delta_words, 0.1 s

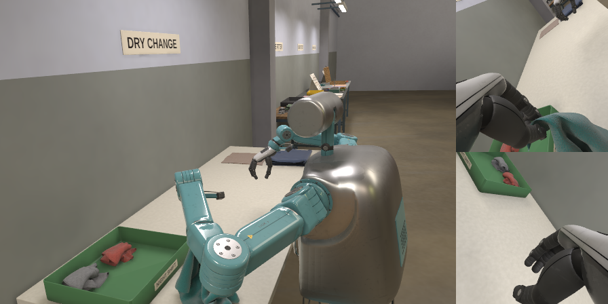R 126 536 1528, -5 100 -1, -100 -5 -8, 32, tips 16 23 124, 21 70 125, 4 71 126. L -128 488 1023, -4 98 20, 16 20 -97, 0, tips 14 -34 125, 21 -50 126, 2 -50 126. Base. Camera 1539, -1 26 96, 100 5 0

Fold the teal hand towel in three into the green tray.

R open 1t500500500i500501500m500500500 L right 10 up 39 away 7 tipaway 2 ccw 4 close 1t505467486i498522489m503510494
